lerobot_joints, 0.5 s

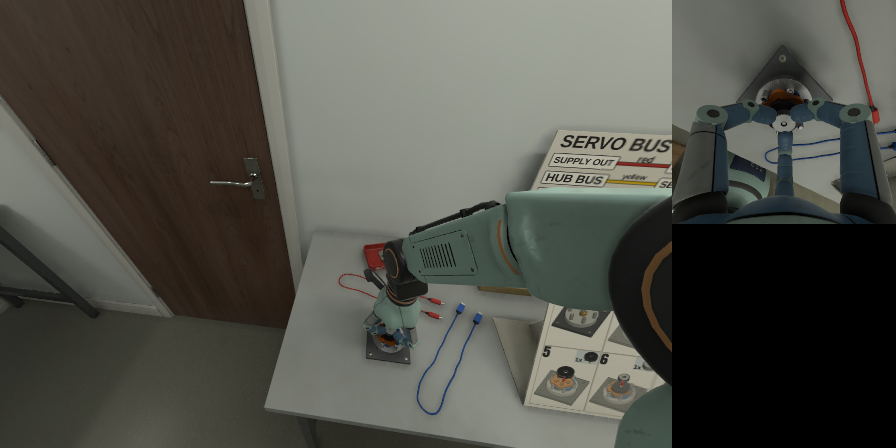R joints -19 12 119 -5 39 100, 360 134 46, 0 0 -100, 23 -97 0, 19, tips 0 -18 132, 17 7 132, -14 10 132. Torso joints 188. Base. Camera 61 221 625, 74 10 -66, 13 -99 0
{"j1.pos": -19.5, "j2.pos": 12.2, "j3.pos": 119.5, "j4.pos": -5.3, "j5.pos": 38.5, "j6.pos": 100.3, "grip.pos": 14, "thumb_x.pos": 0.0, "thumb_y.pos": -18.0, "thumb_z.pos": 132.1, "index_x.pos": 16.6, "index_y.pos": 6.7, "index_z.pos": 132.2, "middle_x.pos": -14.2, "middle_y.pos": 9.9, "middle_z.pos": 131.9, "t1.pos": 188.4, "forward.pos": 0.0, "left.pos": 0.0, "turn_left.pos": 0.0}

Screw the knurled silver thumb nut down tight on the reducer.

{"j1.pos": -19.5, "j2.pos": 11.9, "j3.pos": 119.4, "j4.pos": -5.2, "j5.pos": 38.9, "j6.pos": 118.4, "grip.pos": 3, "thumb_x.pos": 0.0, "thumb_y.pos": -5.5, "thumb_z.pos": 123.6, "index_x.pos": -3.6, "index_y.pos": 0.8, "index_z.pos": 118.2, "middle_x.pos": -0.3, "middle_y.pos": -4.7, "middle_z.pos": 118.4, "t1.pos": 188.5, "forward.pos": 0.0, "left.pos": 0.0, "turn_left.pos": 0.0}
